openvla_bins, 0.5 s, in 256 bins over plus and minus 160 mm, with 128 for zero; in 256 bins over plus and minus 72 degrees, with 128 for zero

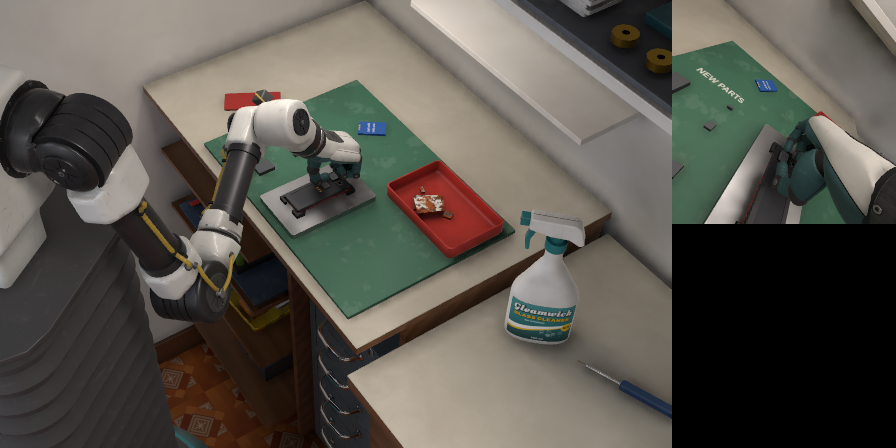R -4 -80 1786, 1 69 73, 83 -41 38, 7, tips 17 32 106, 18 64 108, 7 43 74, -10 40 66, -21 39 60. Base. Camera 2172, -1 -68 -73

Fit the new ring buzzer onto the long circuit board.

128 122 121 128 128 128 22 128 128 128 128 128 128 128 128 128 128 128 128 128 128 128 128 128 128
